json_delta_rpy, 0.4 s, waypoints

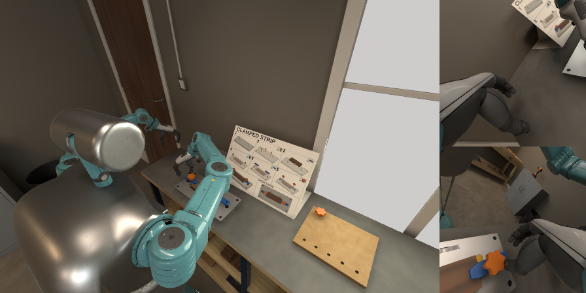R 472 159 79, 0 0 -100, -48 88 0, 38, tips 11 28 122, 24 80 126, 7 81 126. L 567 356 149, -1 0 -100, -90 44 1, 69, tips 15 -5 125, 24 -88 126, 7 -88 126. Base. Camera -20 -474 760, 64 52 -56, 58 -81 -7

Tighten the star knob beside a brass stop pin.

{"right": {"position": {"x": -23.2, "y": -26.9, "z": -2.7}, "rotation": {"roll": -0.2, "pitch": 0.2, "yaw": 8.8}, "grip": 0.61, "thumb": {"thumb_x": 0.4, "thumb_y": -20.7, "thumb_z": 2.2}, "index": {"index_x": 0.0, "index_y": 0.2, "index_z": 0.0}, "middle": {"middle_x": 0.0, "middle_y": 0.1, "middle_z": 0.0}}, "left": {"position": {"x": 0.0, "y": -0.8, "z": 0.8}, "thumb": {"thumb_x": -0.1, "thumb_y": -0.3, "thumb_z": 0.0}, "index": {"index_x": 0.0, "index_y": -0.2, "index_z": 0.0}, "middle": {"middle_x": 0.0, "middle_y": -0.2, "middle_z": 0.0}}, "base": {"forward": -0.1, "left": -0.2, "turn_left": 0.0}}
